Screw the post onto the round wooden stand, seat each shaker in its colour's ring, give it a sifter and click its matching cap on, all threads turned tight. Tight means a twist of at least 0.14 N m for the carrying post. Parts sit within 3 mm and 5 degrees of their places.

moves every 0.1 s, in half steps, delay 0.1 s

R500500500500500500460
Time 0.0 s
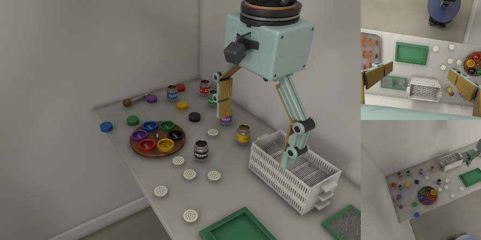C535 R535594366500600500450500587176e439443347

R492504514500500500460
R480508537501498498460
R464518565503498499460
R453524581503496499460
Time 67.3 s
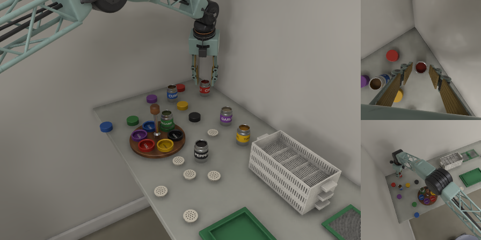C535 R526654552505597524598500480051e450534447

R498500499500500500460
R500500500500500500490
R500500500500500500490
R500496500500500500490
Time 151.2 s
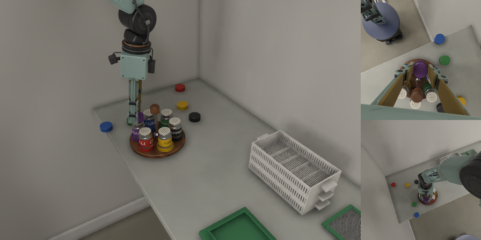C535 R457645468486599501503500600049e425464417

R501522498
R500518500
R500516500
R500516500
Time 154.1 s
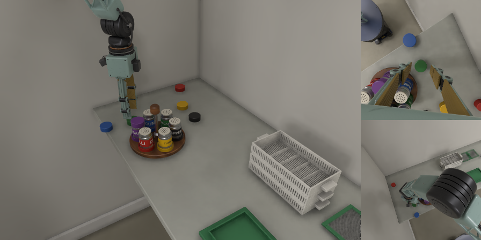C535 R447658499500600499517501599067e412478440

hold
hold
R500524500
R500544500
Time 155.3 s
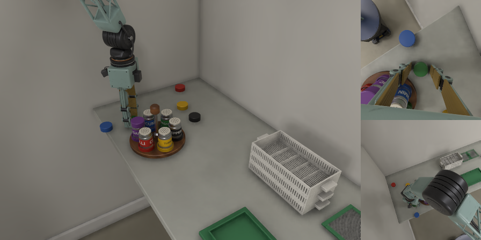C535 R447668499500600500516500599062e415484444

R500500500500500500460
R500500500500500500460
R500500500500500500490
R500496500500500500490
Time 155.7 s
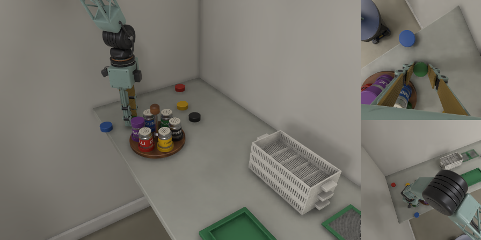C535 R447668499500600500516500599049e415484444

R500474500500498500490
R500448500500496500500
R500418500500490500500
R503400499500482500500
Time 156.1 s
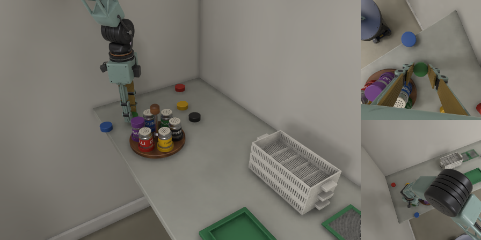C535 R447658499501600500513499599049e412477440

R511394501499478502500
R522396505499476502500
R543412510496476503500
R562432512497478501500
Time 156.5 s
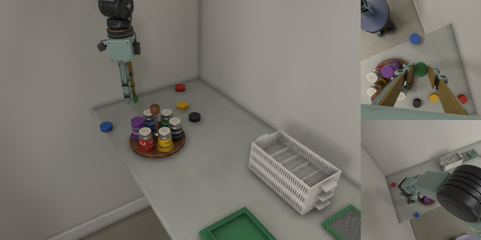C535 R451637500500600501496499600049e409466431

R585462513499480502500
R597482503500478500500
R598496479501476498500
R591500452501476498500
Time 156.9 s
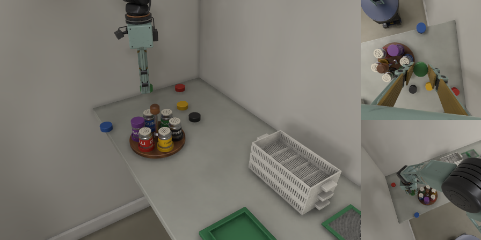C535 R469631500499600499480500598049e419469428

R574504429502478497500
R556512419501478498500
R538532432499480497500
R526550453497484498500
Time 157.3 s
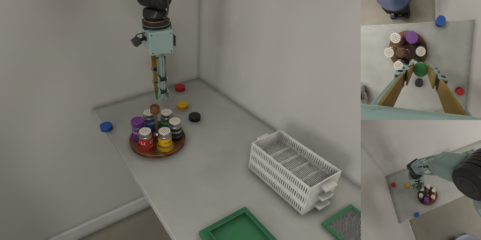C535 R482634485499600502465498594049e427467420

R513556477497490498500
R503544490
R499522497
R500510500
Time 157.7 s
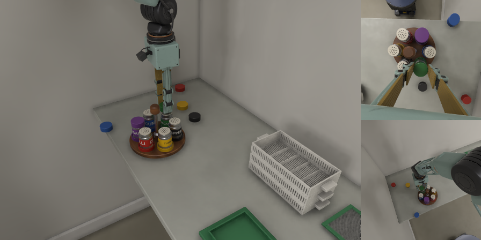C535 R483643482500600500461500592049e430472422

hold
hold
R502510501
R503520499
R503528499
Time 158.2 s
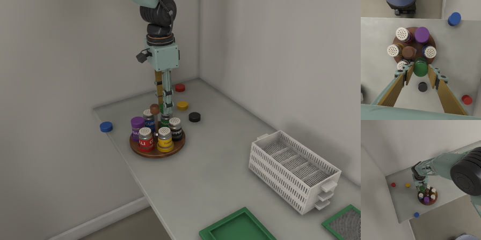C535 R484644482500600500461500592049e431473422

R500524500
R500520500
R500518500
R500514500
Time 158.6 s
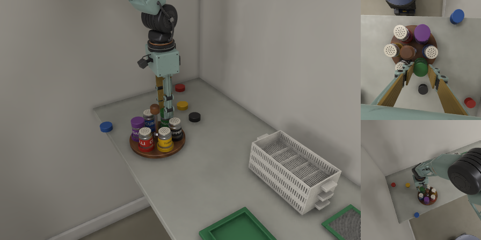C535 R484648482500600500461500592049e432475424

R500520500
R500522500
hold
hold
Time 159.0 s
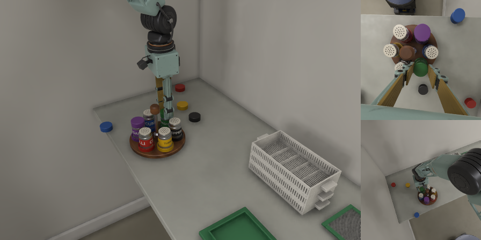C535 R484649482500600501461500592049e432475424

R500510500
R500502500499498502510
R500500500499498502508
hold
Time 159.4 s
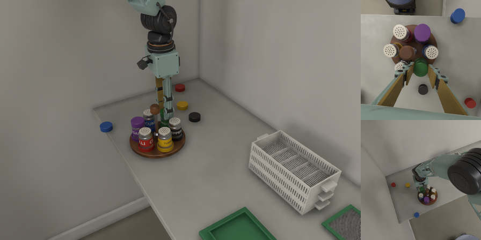C535 R484649482500600500460500592049e432475424

hold
R500496500
R503478502500502500500
R508458507500504500510
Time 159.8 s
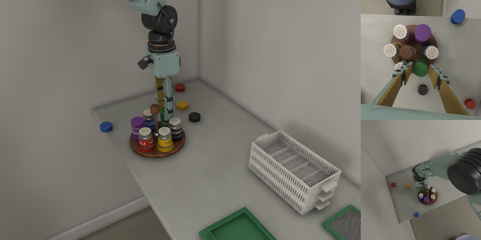C535 R484648482500600500460500592057e432475423

R522448514500508500500
R537456525500514500500
R557476538500518500500
R570498548500522500500
